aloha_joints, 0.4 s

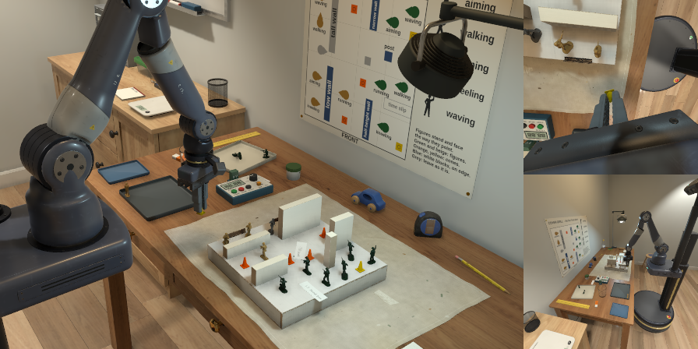R joints -4 40 112 0 28 74, 398 26 134, -1 0 -100, -94 -34 1, 9. Torso joints 566. Base. Camera -243 -1059 861, 54 71 -45, 80 -60 2
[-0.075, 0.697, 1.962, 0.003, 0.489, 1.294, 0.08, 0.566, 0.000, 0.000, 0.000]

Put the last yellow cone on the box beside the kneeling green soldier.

[0.256, 0.713, 1.926, -0.001, 0.510, 1.105, 0.06, 0.566, 0.000, 0.000, 0.000]
